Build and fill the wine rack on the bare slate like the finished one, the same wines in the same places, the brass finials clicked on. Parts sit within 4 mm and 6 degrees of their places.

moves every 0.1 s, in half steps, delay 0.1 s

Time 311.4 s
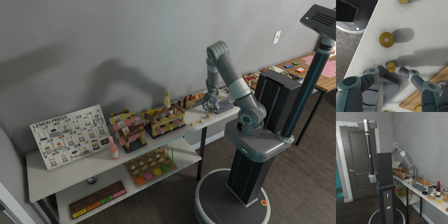C538 R584766595504599514413497549033t500471676i530624657m500527678r470624657e569616532

hold
hold
R500500500t500509500m500492500
Rt500504499m500495499
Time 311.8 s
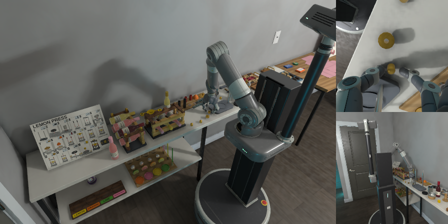C538 R584766595504599514413497549032t500471676i530624657m500527678r470624657e570616532

Rt500514495i500495504m500480493r500495504
Rt500505500i500501500m500496500r500501500
Rt500499501m500503502
Rt500510496i500499501m500484494r500498502
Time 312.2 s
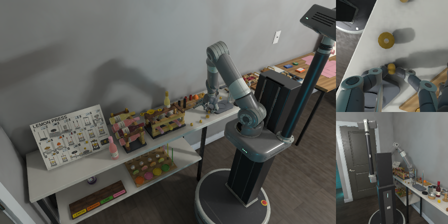C538 R584766596504599514413497549017t500478675i530623658m500518677r470624658e570616532

Rt500523489i500493506m500465481r500493506
Rt500530485m500457473r500493506
R500492500i500492506m500459475r500492506
R500480500t500530485i500492506m500458474r500492506
